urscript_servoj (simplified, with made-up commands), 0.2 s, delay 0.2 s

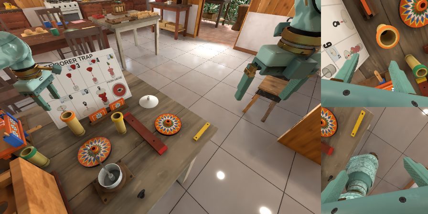R joints 142 55 -115 113 151 -111 89, 432 -268 329, 1 -1 -100, 0 -100 1, 110. L joints 94 58 -79 75 125 -118 -31, 550 439 194, -1 1 -100, -100 -4 1, 60. Torso joints 291. Base. Head 0 45. Camera 166 0 549, 71 0 -71, 0 -100 0
right: servoj([2.4771, 0.9528, -2.0093, 1.9661, 2.6392, -1.9413, 1.5523])
right: rq_move(0)
left: servoj([1.6332, 1.0090, -1.3726, 1.3090, 2.1798, -2.0673, -0.5386])
left: rq_move(116)
set_torso([0.291])
set_base([0.000, 0.000, 0.0000])
set_head([0.0008, 0.7860])

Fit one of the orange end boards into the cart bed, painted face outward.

left: servoj([1.6863, 0.7747, -1.4666, 1.1851, 2.1696, -2.0026, 0.0356])
